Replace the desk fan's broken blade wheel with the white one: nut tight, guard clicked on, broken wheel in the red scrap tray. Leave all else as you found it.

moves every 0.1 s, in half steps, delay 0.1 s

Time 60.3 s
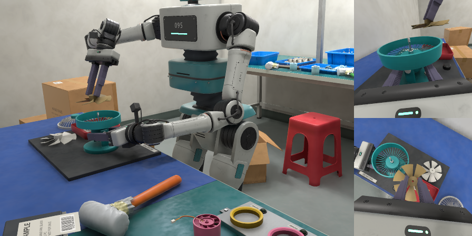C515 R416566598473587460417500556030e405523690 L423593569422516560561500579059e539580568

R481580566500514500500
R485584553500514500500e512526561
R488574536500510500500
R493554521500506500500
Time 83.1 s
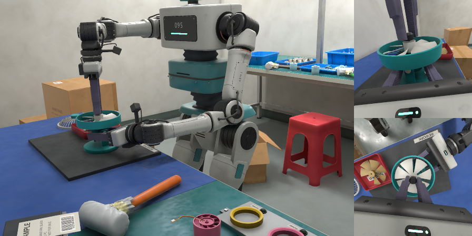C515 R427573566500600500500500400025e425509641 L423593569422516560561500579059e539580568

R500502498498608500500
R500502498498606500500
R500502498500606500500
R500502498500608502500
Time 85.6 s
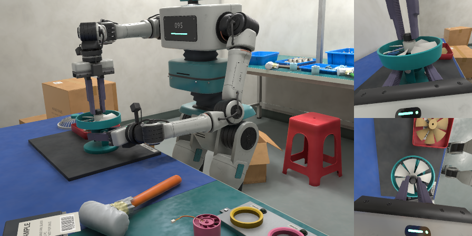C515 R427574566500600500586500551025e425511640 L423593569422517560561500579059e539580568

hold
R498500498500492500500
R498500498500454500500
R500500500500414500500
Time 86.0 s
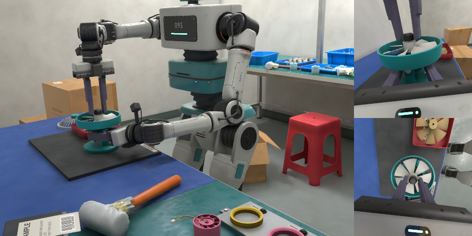C515 R427574566500600500585500553035e425511640 L423593569422517560561500579059e539580568

R500500500500396500500
R498500500500394500500
R498500500500394500500
R500500500500392500500
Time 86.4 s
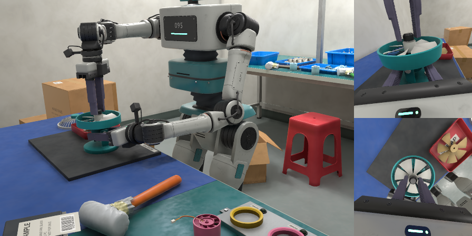C515 R427574566500600500528500596034e425511641 L423593569422517560561500579059e539580568

R500500500502392500500
R500500500502394500500
R500500498500394500500
R500502498500392500500
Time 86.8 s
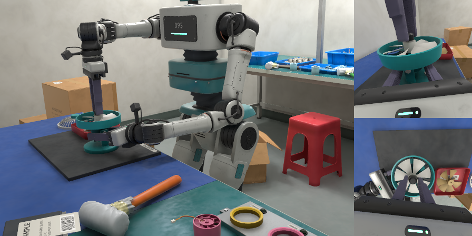C515 R427574566500600501449499586034e426510640 L423593569422517560561500579059e539580568

R500502500500392500500
R500500500500394498500
R498500500502394498500
R500500500502392500500
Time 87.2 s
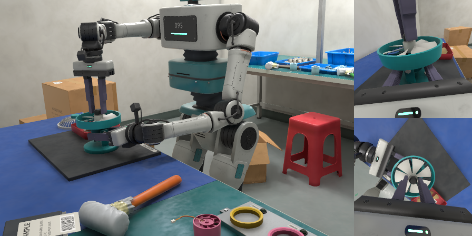C515 R427574566500600500402500521034e425510641 L423593569422517560561500579059e539580568

R500500500500392500500
R500500500500394500500
R498502498500394500500
R500502498500392500500
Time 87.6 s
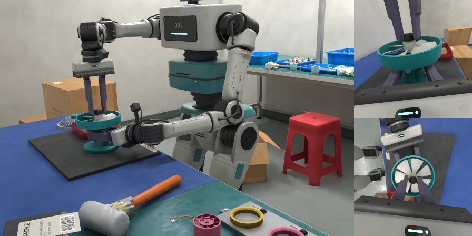C515 R427574566500600500418500443034e425510641 L423593569422516560561500579059e539580568

R500500500500392500500
R500500500502394500500
R500500498502394500500
R500500498500392500500
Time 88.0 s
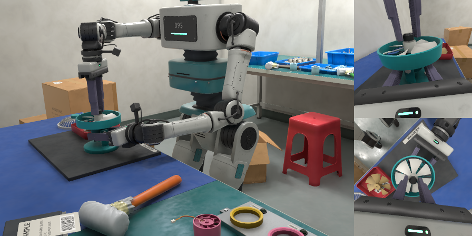C515 R427574566499600500485500401034e425510641 L423593569422516560561500579059e539580568

R498500500500392498500
R498500500502402500500
R500500500502440500500
R500500500500478500500
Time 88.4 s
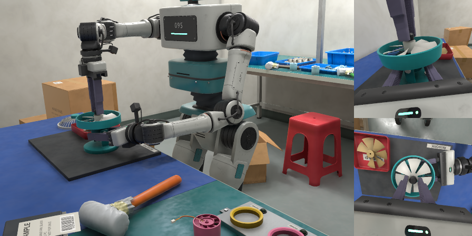C515 R427574566500600500554500416034e425509641 L423593569422516560561500579059e539580568

hold
R500502498500500500467
hold
R500500500
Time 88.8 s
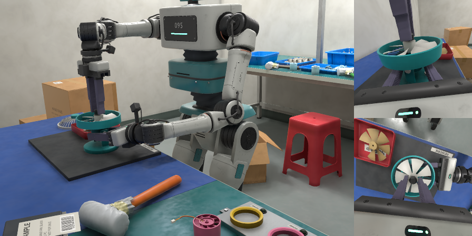C515 R427574566500600500568500427034e425509641 L423593569422516560561500579059e539580568

hold
R500500500500508500500
R500500500500546500500
R500500500500586500500
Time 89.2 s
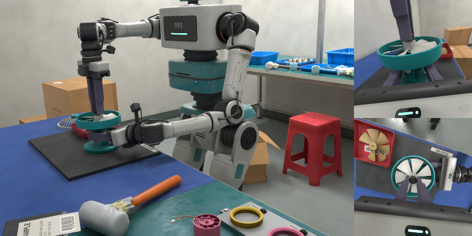C515 R427574566500600500566500425025e425509641 L423593569422516560561500579059e539580568

R500500500500604500500
R500500500498608500500
R500500500498608500500
R500500498500606500500
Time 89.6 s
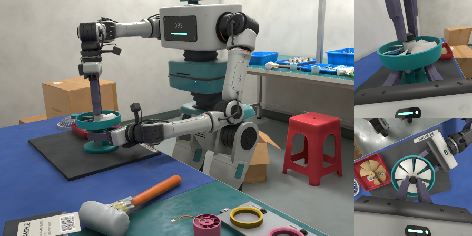C515 R427574566500600500510500400025e425509641 L423593569422516560561500579059e539580568

R500500498500606500500e502506498
R500500498498608502500
R500500498498608502500
R500500498498606500500
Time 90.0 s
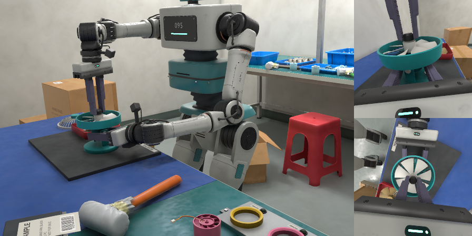C515 R427574566500600500427500432025e425510640 L423593569422516560561500579059e539580568

R500500498498606502500
R500500498500608502500
R500500498498608502500
R500500498498606502500
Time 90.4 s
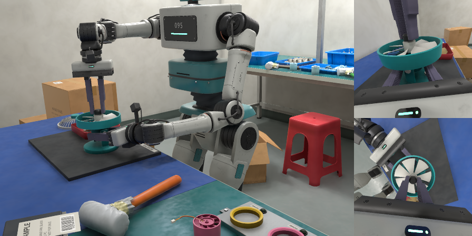C515 R427574566501600501400501507025e426510640 L423593569422516560561500579059e539580568

R500500498500606502500
R500500498500608502500
R500500498500608502500
R500500500500606502500
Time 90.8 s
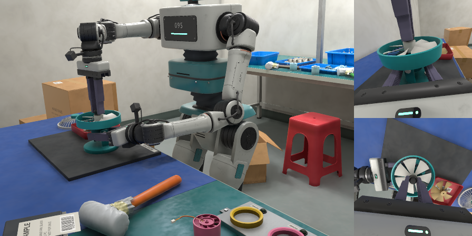C515 R427574566500600500437500578025e425510641 L423593569422516560561500579059e539580568

R500500500500606502500
R498500500500608500500
R500500498500608500500e501508496
R500500500500608500500
